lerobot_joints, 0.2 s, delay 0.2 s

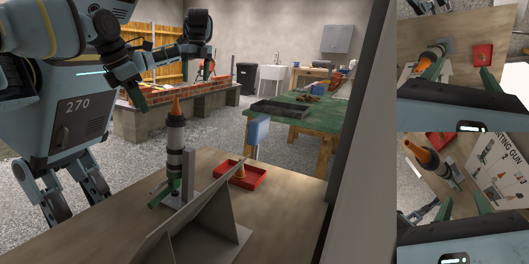R joints 135 48 -88 127 -79 72 -153, 416 -108 400, 24 35 -90, 82 -58 -1, 50. L joints 135 49 -81 111 -68 107 -144, 424 228 443, 0 -1 -100, 50 87 -1, 84. Torso joints 427. Base. Camera 815 -638 558, -37 87 -33, 91 41 4
{"right_j1.pos": 135.1, "right_j2.pos": 47.7, "right_j3.pos": -88.0, "right_j4.pos": 126.9, "right_j5.pos": -79.4, "right_j6.pos": 72.3, "right_j7.pos": -153.0, "right_grip.pos": 45, "left_j1.pos": 134.8, "left_j2.pos": 49.0, "left_j3.pos": -81.2, "left_j4.pos": 110.8, "left_j5.pos": -67.8, "left_j6.pos": 106.8, "left_j7.pos": -143.7, "left_grip.pos": 77, "t1.pos": 427.3, "forward.pos": 0.0, "left.pos": 0.0, "turn_left.pos": 0.0}

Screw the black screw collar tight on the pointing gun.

{"done": true}
